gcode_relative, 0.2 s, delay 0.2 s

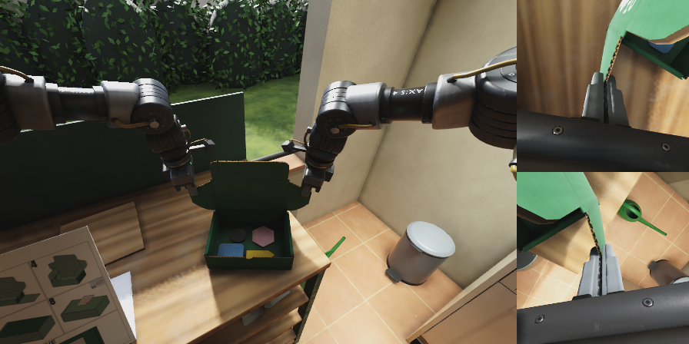R 612 -110 1059, 16 9 -98, 96 -24 13, 2. L 600 217 1059, 16 -8 -98, -94 -31 -13, 2. Base. Head 3 39. Camera 135 4 1511, 78 4 -63, 5 -100 0

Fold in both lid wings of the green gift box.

T1 G91 G1 X-9.8 Y3.5 Z-2.8 A1.9 B-1.2 C-8.0 S0.0
T2 G91 G1 X-9.7 Y-4.2 Z-2.8 A-1.6 B-1.8 C7.9 S0.3
